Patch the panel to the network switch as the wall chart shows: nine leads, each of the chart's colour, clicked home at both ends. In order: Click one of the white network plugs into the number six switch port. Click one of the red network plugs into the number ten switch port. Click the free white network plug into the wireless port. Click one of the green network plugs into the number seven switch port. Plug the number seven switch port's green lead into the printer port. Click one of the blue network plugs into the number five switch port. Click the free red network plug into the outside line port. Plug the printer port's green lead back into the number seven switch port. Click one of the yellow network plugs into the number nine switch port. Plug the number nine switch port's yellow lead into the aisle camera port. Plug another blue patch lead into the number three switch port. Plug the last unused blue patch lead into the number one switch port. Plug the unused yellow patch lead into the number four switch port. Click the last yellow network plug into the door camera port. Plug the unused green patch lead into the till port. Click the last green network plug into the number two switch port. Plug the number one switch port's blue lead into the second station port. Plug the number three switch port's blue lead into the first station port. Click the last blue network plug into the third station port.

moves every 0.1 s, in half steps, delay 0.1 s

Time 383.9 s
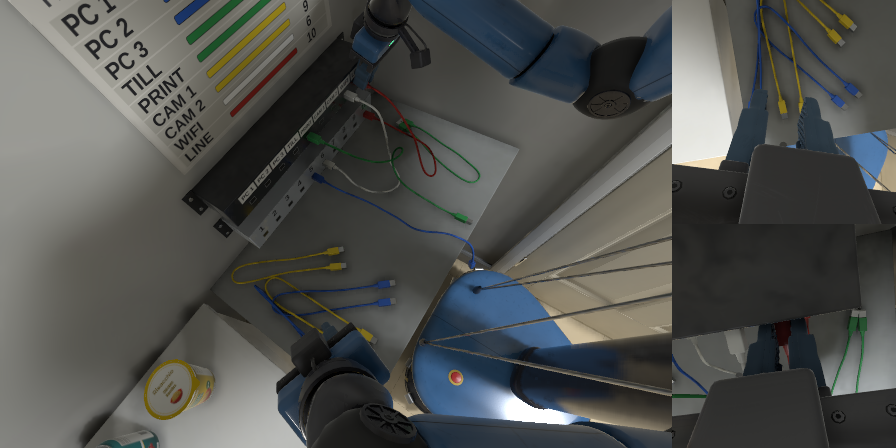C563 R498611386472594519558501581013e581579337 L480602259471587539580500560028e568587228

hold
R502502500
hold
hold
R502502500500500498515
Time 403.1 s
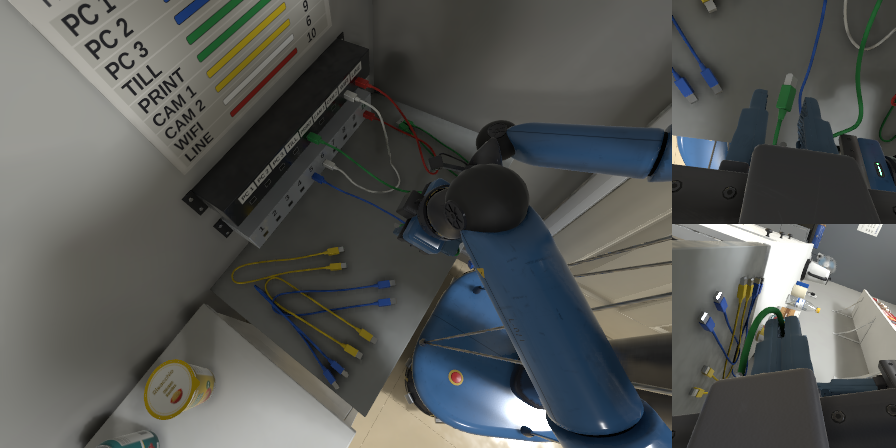C563 R532634299452529417526415455004e625587313 L514623308475592531552485584028e558587218

R501498504533510491500 L500498500
R498496502523508495500
R498498502512504499500
hold
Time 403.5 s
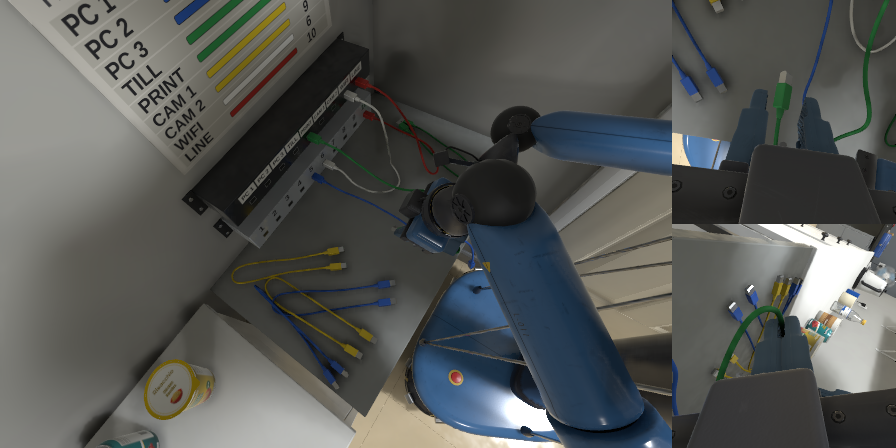C563 R531634299450554432515428432004e633586311 L514623308474592530551487585028e558587218

R500500500
hold
hold
hold
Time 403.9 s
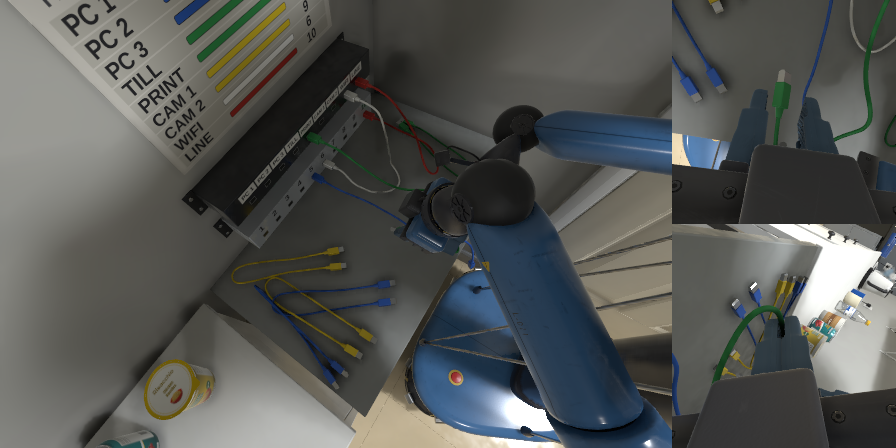C563 R531635299450554432516428432004e633586311 L514623308474592530551487585028e558587218

R502500498492494500500
R503502495482484500500 L500500500498502500500
R503502493468476503500 L501504504491506504500
R501498494457474509500 L504506509483512508500
